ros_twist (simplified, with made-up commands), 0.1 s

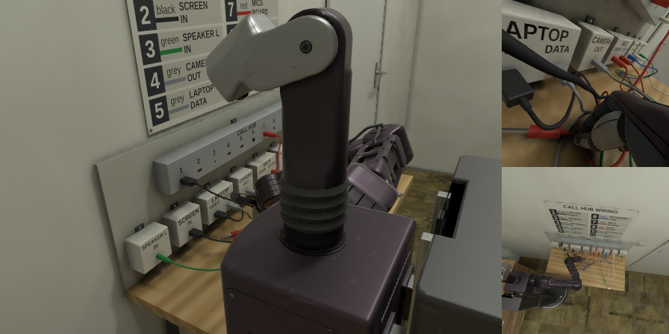R 391 -413 873, 26 10 -96, 37 -93 0, 0, tips 13 33 105, 13 47 107, 5 36 63, -8 33 55, -18 33 50. Base. Camera -82 302 1422, 51 -76 -40, -84 -54 -5

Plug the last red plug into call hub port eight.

twist: {linear: {x: 0.000, y: 0.000, z: 0.000}, angular: {x: 0.00, y: 0.00, z: 0.00}}
gripper: {position: 0.000}
thumb: {thumb_x: 0.004, thumb_y: 0.013, thumb_z: -0.003}
index: {index_x: 0.000, index_y: 0.000, index_z: 0.000}
middle: {middle_x: 0.000, middle_y: 0.000, middle_z: 0.000}
ring: {ring_x: 0.000, ring_y: 0.000, ring_z: 0.000}
little: {little_x: 0.000, little_y: 0.000, little_z: 0.000}
cmd_vel: {linear: {x: 0.000, y: 0.000}, angular: {z: 0.00}}
